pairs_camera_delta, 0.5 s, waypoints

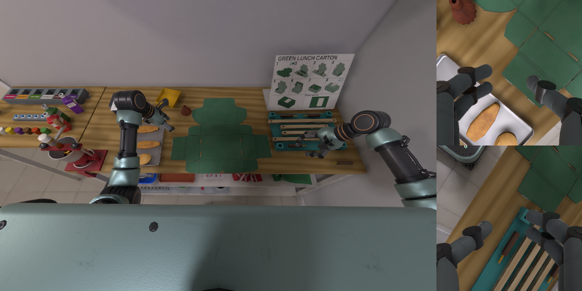R 371 12 664, -35 35 87, -58 -81 9, 39, tips 0 -29 145, 12 28 147, -12 28 147. L -232 -102 727, 22 17 96, 64 72 -28, 40, tips 0 29 145, 12 -28 146, -12 -28 146. Base. Head 1 62. Camera 760, 0 -47 -88

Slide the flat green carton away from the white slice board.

R: position x=-106 y=-93 z=+122 rotation rx=-0.9 ry=+2.4 rz=+29.0 grip=+1 thumb thumb_x=+0 thumb_y=+0 thumb_z=+0 index index_x=+0 index_y=+0 index_z=+0 middle middle_x=+0 middle_y=+0 middle_z=+0 | L: position x=+27 y=-2 z=+86 rotation rx=+12.9 ry=+16.7 rz=+26.2 grip=+1 thumb thumb_x=+0 thumb_y=+0 thumb_z=+0 index index_x=+0 index_y=+0 index_z=+0 middle middle_x=+0 middle_y=+0 middle_z=+0 | base forward=+0 left=+0 turn_left=+0.0
